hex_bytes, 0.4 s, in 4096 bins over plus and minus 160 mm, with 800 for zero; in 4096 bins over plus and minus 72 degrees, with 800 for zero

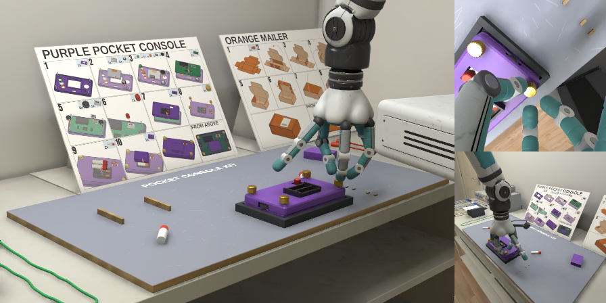R 208 347 1240, 0 100 0, 55 0 -84, 22, tips 0 -19 147, 113 -36 129, 11 16 147, -11 15 147, -111 -36 131. Base. Camera 424, 1 25 97, 100 -2 0

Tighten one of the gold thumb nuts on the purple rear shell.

7FE7FF8AF800800800DC5800800800800800800800800800800800800800800800800800800
